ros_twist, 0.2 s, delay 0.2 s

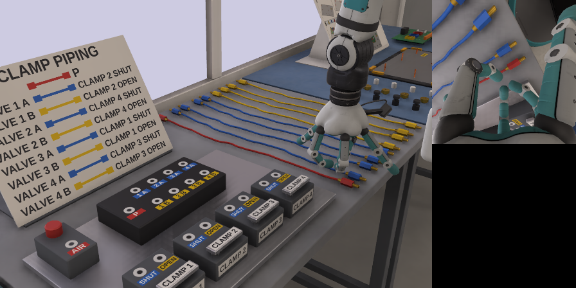R 391 -30 40, 0 0 -100, 0 100 0, 18, tips 0 -17 133, 111 -36 131, 10 14 133, -10 14 133, -111 -36 131. Base. Camera -2 843 558, 57 -69 -45, -77 -64 -1

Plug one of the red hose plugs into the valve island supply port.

twist: {linear: {x: -0.002, y: 0.011, z: -0.064}, angular: {x: 0.03, y: 0.03, z: 0.00}}
gripper: {position: 0.018}
thumb: {thumb_x: 0.000, thumb_y: 0.000, thumb_z: 0.000}
index: {index_x: 0.000, index_y: 0.000, index_z: 0.000}
middle: {middle_x: 0.000, middle_y: 0.000, middle_z: 0.000}
ring: {ring_x: 0.000, ring_y: 0.000, ring_z: 0.000}
little: {little_x: 0.000, little_y: 0.000, little_z: 0.000}
cmd_vel: {linear: {x: 0.000, y: 0.000}, angular: {z: 0.00}}
